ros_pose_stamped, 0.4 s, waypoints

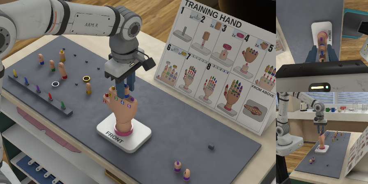R 509 48 1075, 0 0 -100, -97 -23 0, 31. Camera -10 -684 1906, 44 58 -68, 79 -61 0
pose: {position: {x: 0.5090, y: 0.0483, z: 1.0748}, orientation: {x: -0.783, y: 0.622, z: -0.001, w: 0.002}}
gripper: {position: 0.0307}

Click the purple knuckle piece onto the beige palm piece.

pose: {position: {x: 0.5103, y: 0.0414, z: 1.1044}, orientation: {x: -0.780, y: 0.625, z: 0.003, w: 0.001}}
